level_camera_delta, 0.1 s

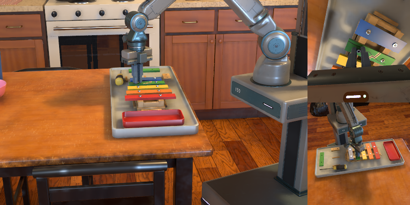R -66 549 1671, 0 100 0, 81 0 58, 10. Camera 630, 0 36 93, 100 1 0

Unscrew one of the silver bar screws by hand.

R500499500500453500490
